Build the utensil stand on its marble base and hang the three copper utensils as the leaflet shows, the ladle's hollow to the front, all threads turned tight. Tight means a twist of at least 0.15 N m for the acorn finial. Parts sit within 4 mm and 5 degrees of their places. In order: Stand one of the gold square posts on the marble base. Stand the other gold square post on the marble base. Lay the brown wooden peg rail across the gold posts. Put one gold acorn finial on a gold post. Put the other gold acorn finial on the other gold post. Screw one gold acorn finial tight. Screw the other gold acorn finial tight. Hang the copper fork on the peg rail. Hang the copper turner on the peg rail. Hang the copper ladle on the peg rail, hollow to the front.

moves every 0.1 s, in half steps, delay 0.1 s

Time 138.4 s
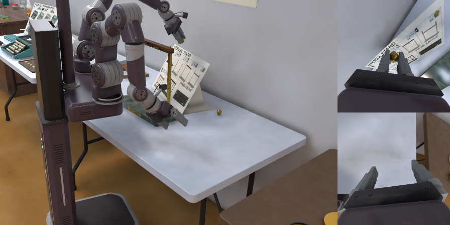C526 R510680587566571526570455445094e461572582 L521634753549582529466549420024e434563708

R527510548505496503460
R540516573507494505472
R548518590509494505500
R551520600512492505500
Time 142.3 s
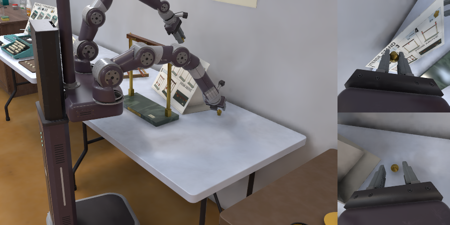C526 R572712702532564570591499459048e509625640 L521634753549582529465549420024e434563708

R506540516
R505528512
R502512506
R498504501
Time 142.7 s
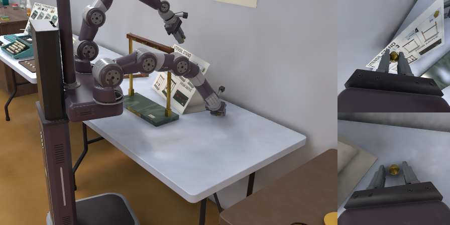C526 R573718705533563570591499459048e510633642 L521634753549582529465549420024e434563708

R498504501500500500460
R498504501500500500460
R500504500499502498466
hold
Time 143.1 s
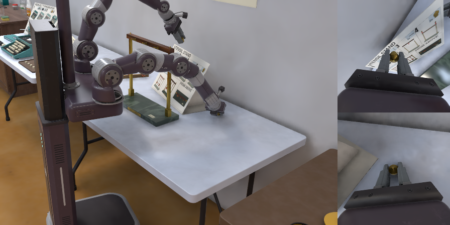C526 R573718705533563570591499459024e510634642 L521634753549582529465549420024e434563708

R497494500
R498474501
R498450501500500500500
R497436500
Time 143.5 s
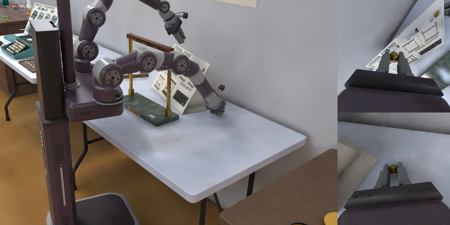C526 R573714705533564570591499458024e509628642 L522634753549582529465549420024e434563708

R497438500
R497448500
R498464501
R498480501
